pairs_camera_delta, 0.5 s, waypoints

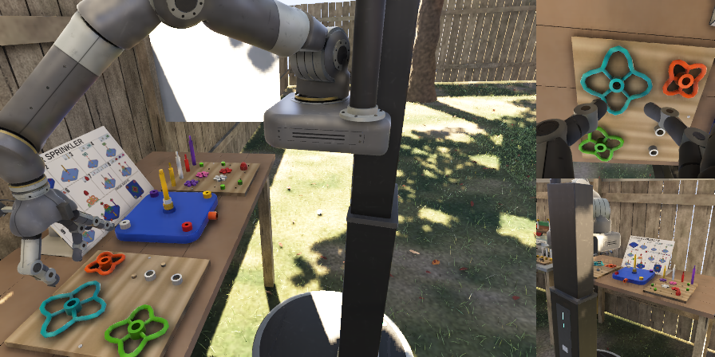R -438 184 692, 6 89 44, 16 -45 88, 51, tips 0 -38 176, 30 125 157, 0 36 178, -30 125 157. Base. Camera 559, -5 -90 -43

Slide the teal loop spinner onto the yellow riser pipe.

position x=-2 y=+57 z=+10 rotation rx=-0.5 ry=+0.0 rz=+0.5 grip=+1 thumb thumb_x=+0 thumb_y=+0 thumb_z=+0 index index_x=+0 index_y=-1 index_z=+0 middle middle_x=+0 middle_y=+0 middle_z=+0 ring ring_x=+0 ring_y=+0 ring_z=+0 | base forward=+0 left=+0 turn_left=+0.0
